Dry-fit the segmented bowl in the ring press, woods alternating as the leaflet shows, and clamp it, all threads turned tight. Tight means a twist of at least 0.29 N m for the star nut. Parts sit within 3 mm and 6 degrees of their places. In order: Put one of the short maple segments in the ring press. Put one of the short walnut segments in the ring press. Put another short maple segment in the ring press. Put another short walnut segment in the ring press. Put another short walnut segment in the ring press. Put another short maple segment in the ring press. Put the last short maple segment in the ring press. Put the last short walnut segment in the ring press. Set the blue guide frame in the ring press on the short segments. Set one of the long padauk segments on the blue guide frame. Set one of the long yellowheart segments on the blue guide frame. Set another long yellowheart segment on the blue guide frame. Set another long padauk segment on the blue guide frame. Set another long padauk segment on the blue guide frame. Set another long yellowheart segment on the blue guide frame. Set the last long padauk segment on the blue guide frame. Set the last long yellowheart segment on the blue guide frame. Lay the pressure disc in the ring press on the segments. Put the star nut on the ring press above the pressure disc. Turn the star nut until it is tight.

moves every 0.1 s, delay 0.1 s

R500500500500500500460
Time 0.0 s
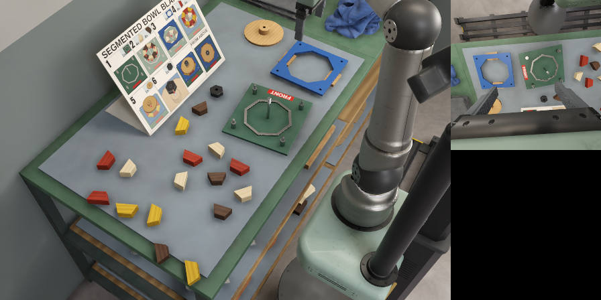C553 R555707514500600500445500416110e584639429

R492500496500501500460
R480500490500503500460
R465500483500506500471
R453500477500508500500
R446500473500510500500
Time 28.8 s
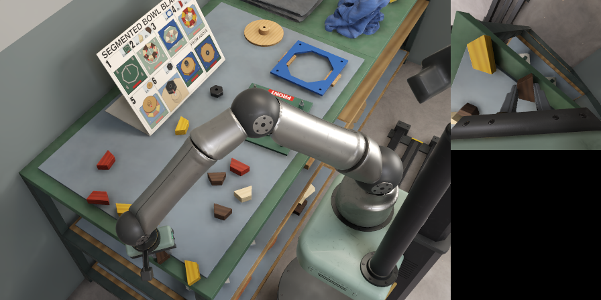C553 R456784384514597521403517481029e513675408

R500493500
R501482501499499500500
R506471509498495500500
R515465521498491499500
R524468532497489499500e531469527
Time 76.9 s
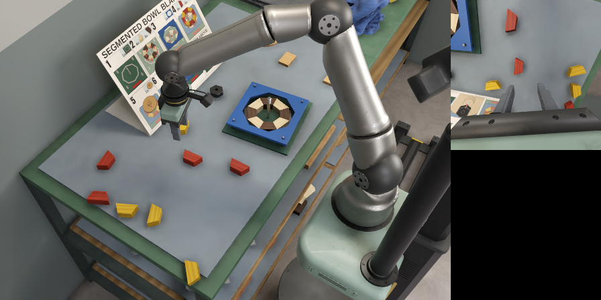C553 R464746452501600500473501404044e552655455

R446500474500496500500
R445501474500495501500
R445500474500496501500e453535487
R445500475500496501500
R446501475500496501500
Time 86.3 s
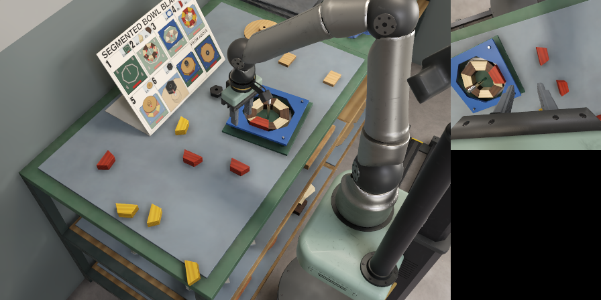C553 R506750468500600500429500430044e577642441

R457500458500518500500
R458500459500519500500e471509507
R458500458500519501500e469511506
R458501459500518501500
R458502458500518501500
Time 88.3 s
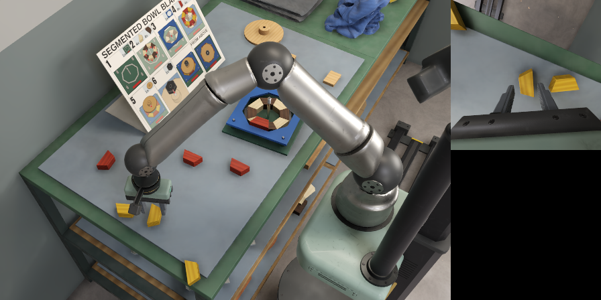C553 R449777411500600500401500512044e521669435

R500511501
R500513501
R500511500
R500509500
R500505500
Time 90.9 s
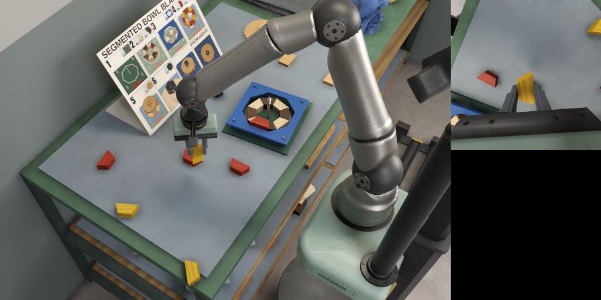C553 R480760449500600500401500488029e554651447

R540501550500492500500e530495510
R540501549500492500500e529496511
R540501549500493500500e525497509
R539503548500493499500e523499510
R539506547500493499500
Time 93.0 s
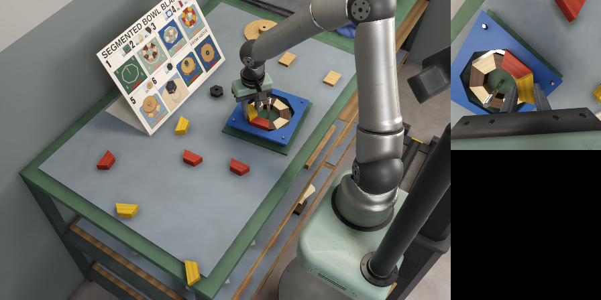C553 R517772495500600500406500467029e575653463

R500507500
R500506500
R500504499
hold
hold
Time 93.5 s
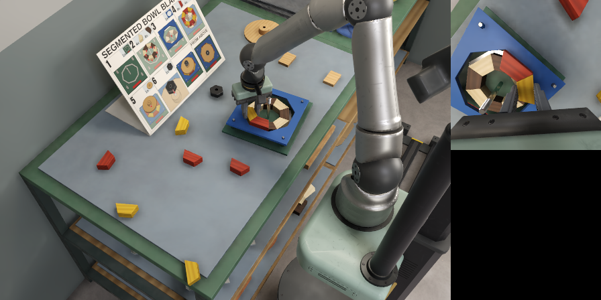C553 R517775495500600500406500467029e574654464

hold
R499500500500500500515
hold
R500500500
hold
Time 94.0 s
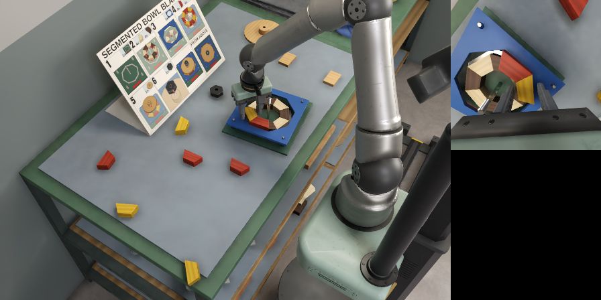C553 R517775495500600500406500467044e574654464

R500493500e505499499
R500481500
R501466500
R500452499501501499500
R499444498
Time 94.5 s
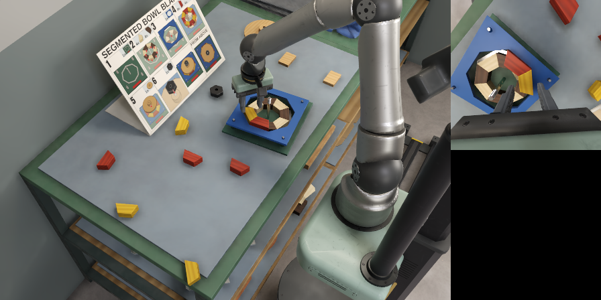C553 R517761495500600500406501467044e578648456

R498442495501501499500
R494453483501501499500
R488475463501501498500
R483492449502502498500
R481499444502502499500e496494474
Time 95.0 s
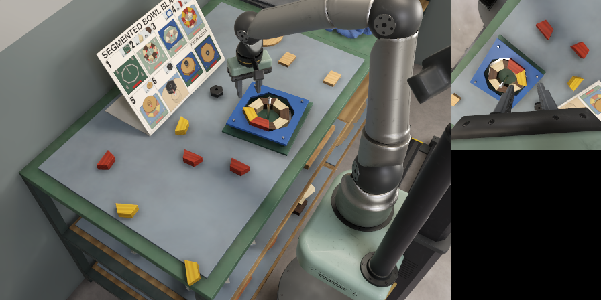C553 R512742480503600504405504470044e579641436

R481500443501502499500
R481500444501502499500
R481500443502501499500
R482500443502501499500
R481500444502502499500
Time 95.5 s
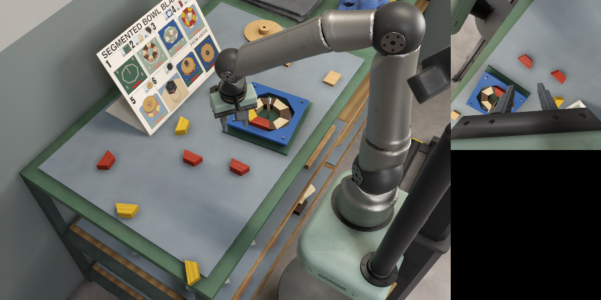C553 R502742449505600508404507473044e576639426

R481500444502502499500
R481500444502502499500
R481500443501502499500e478506513
R481500443501502499500
R482500444502502499500
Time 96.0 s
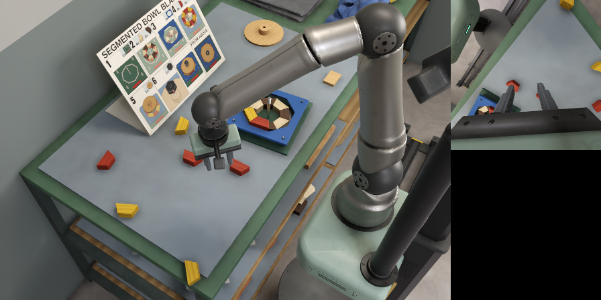C553 R493742421507599511403510477044e569641429

R481500443502501499500
R481500444502501499500
R481501444502502499500e458517495
R482500443502502499500e457519490
R482505447
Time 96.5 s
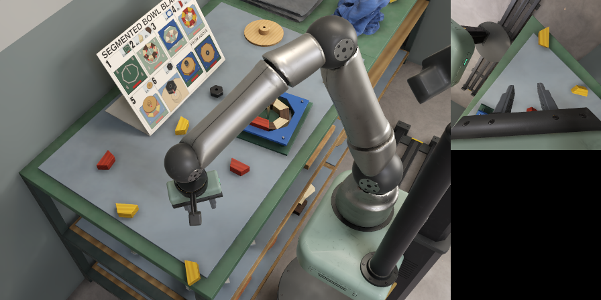C553 R483742389510598515403513480044e548648429

R484513452501501500500
R489528465502502500500
R494545482502502499500e469523489
R498556494e471524495
R499559499501501500500e474523496
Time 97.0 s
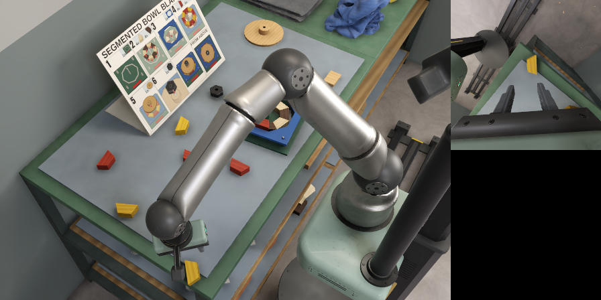C553 R477757371512597518403515484044e528660419

R501550499e478521495
R500537500
R500523501500500500500
R500510500
hold
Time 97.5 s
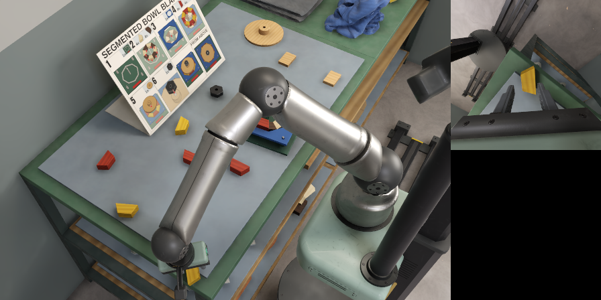C553 R477778370513597520403516485044e517670417

hold
hold
R500505500
R500511501
R500513501
R500511500
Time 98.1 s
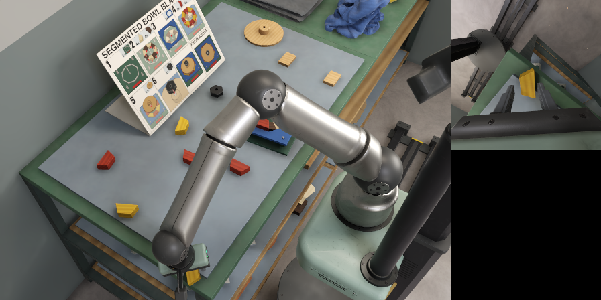C553 R477782370513597520403516484044e516672416

R500509500
R500506500
hold
hold
hold
R500500500501500500474
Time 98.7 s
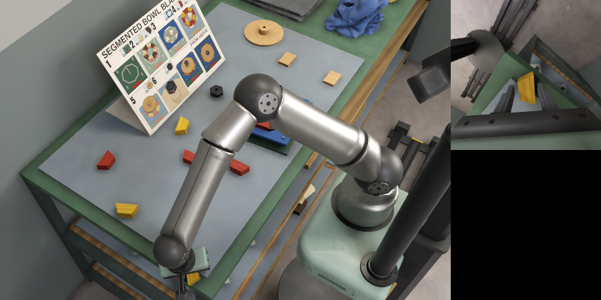C553 R477784370513597520402516484044e515673416

hold
hold
hold
R500493500499499500500
R500480501499498499500
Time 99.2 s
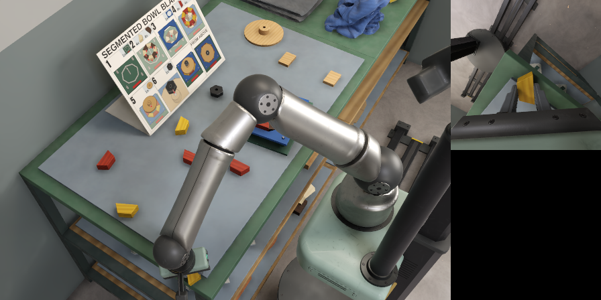C553 R477783370513597520403516484029e515673416

R504467507499494499500e515483513
R509458518497489499500e526475523
R516458531496485498500e535470529
R523466541496482497500e541470532
R526478548496480497500e544473532
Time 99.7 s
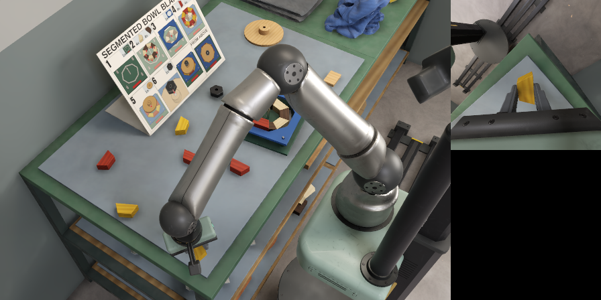C553 R483763383511598517409517462029e531659428

R528487552495479497500e546477531
R529493553495477497500e546481529
R529497554495476498500e546484526
R528499554495476498500e546487522
R528500552496476498500e545490519
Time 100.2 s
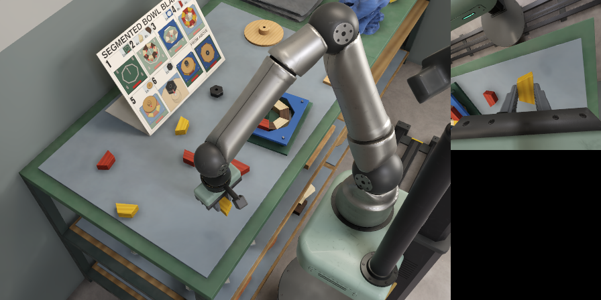C553 R497760409508599512432514428029e551650441

R528500552496476499500e546488505
R528500553496475499500e545484486
R528500553496475499500e538484474
R528500554496475499500e530487471
R529500554496475500500e525493483
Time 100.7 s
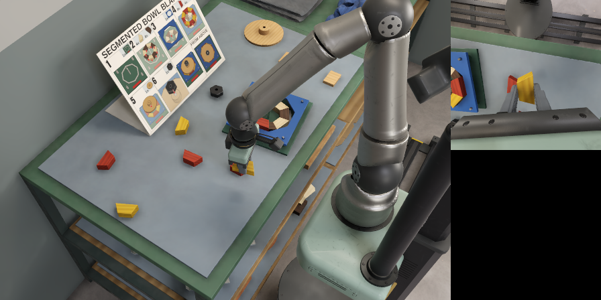C553 R514760441505600506476507403029e579641437

R529500554497475500500e525499503
R529501554498477500500e528504520
R529502554498479501500
R529504554498480501500
R528507553498482501500
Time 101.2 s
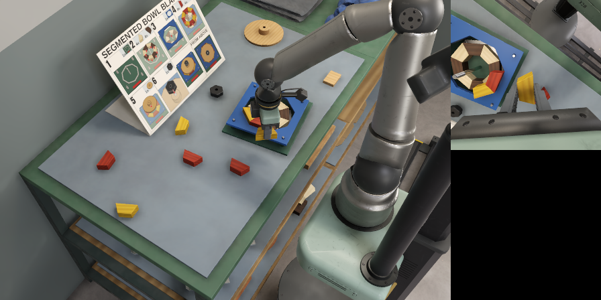C553 R529761471502600502518501402029e595644448

R523511545498485500500
R516516530499491500500
R508516515500495500500
R503508506
hold
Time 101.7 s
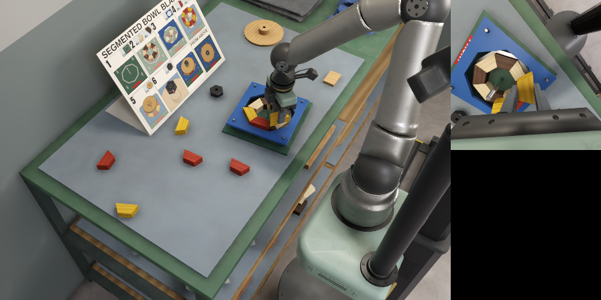C553 R537767485501600499533499406029e602651460

hold
hold
R499502500
R498505500
R499508500
R500511500
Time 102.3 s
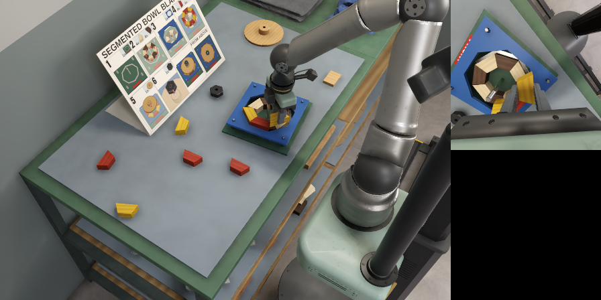C553 R537768485501600500534499406029e601651461

R499509501
R499507502
R500505502
R500504502
R499505501
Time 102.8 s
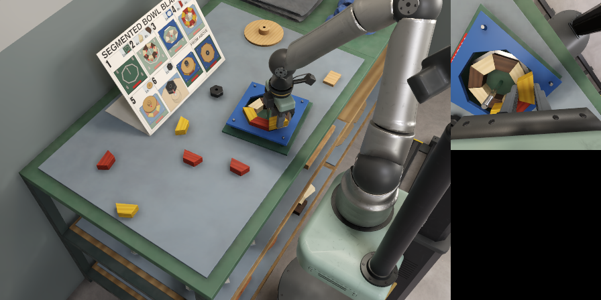C553 R536773486501600499533499406029e599653464

R499506499
R500505499
R501504499
Re502503504
hold
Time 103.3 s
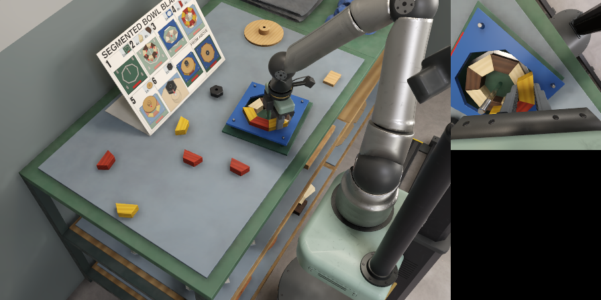C553 R536775486501600500533499406029e599654466

hold
R500500500500500500515
hold
hold
hold
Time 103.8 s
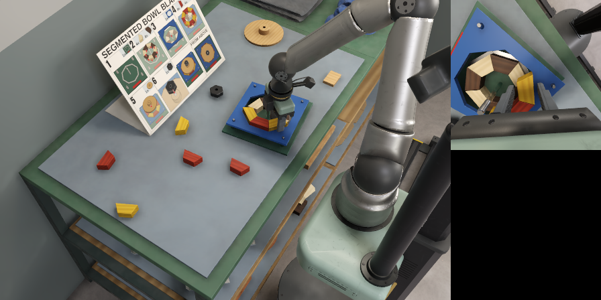C553 R536775486501600500533500406044e599654467

R500498500
R500488500500501500500
R500475500500503500500
R499459499500506500500
R499448499500510500500e509481461
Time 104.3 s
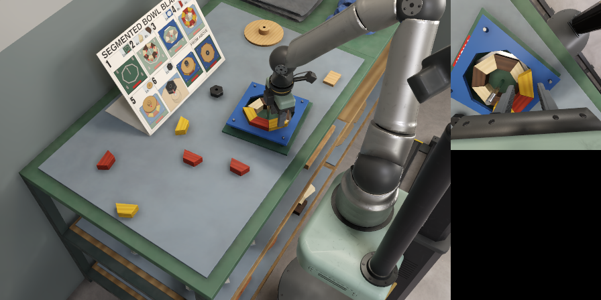C553 R536764486501600500529500404044e601650458

R498443497500514500500e506482457
R494446493499516500500
R482463479499516500500
R469483465500517500500
R462495457500519500500
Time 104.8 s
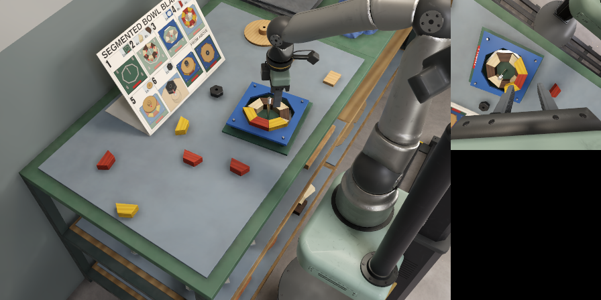C553 R531742479500600500503500400044e601642440

R463500456500518500500
R470506465500515500500e474496484
R478511474499512500500e485501504
R482514479499510501500e493504519
R483520480500510501500e494507532
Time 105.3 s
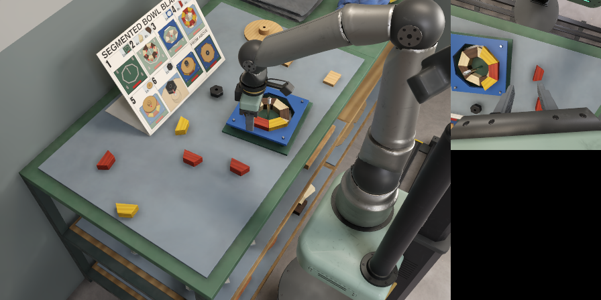C553 R515745460501600500474500403044e586639430

R484532482500512500500e487512542
R485543485500514500500e476515541
R489551488500513501500e468516535
R493552491500512501500e466516529
R497543496500509501500
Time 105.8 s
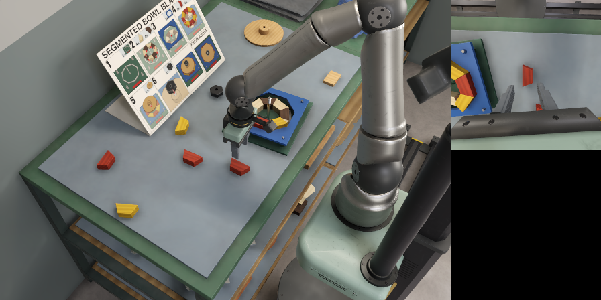C553 R507767451501600500453500412044e576646450

R499530498500505500500
R501514499500503500500
R500504500
hold
hold
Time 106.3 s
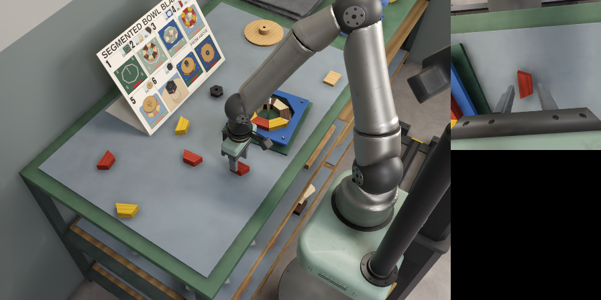C553 R507778450501600500446500416044e566651456

hold
hold
R500506501
R500511501
R500512500
R500511500
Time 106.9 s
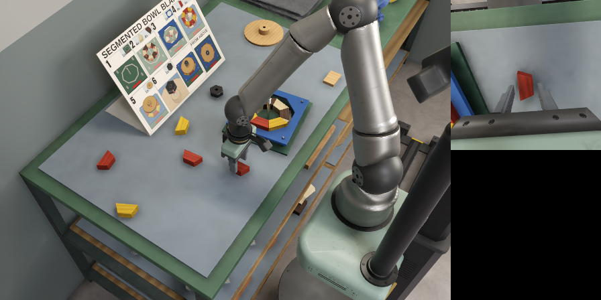C553 R507781451500600500446500416044e564652457

R500509500
R500505500
R501502500
hold
R500500500
hold
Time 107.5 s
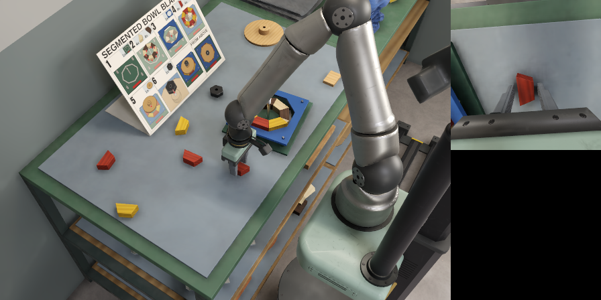C553 R507784451500600500446500416044e562653459

R500500500500500501474
hold
R500500500
hold
R500498500
R500487500500502500500
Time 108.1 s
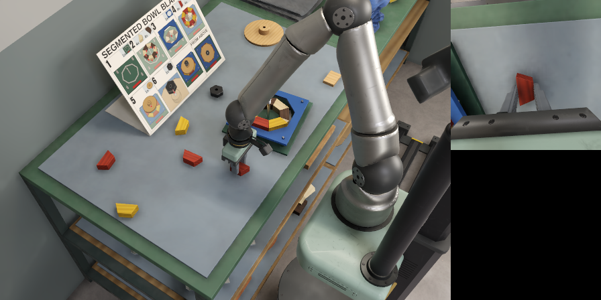C553 R507784451500600500446499416029e562653459

R502474502500507500500
R508461509500517499500e530481476
R516455517500527499500e536478466
R525461526500534500500
R531472534499537500500
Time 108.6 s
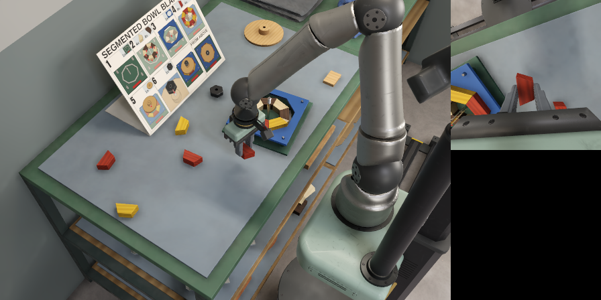C553 R514764458500600500419500442029e578643443

R534485538499537500500
R536493539500537499500
R537498539500537499500
R538501540500537500500
R539505542500535500500e511502512
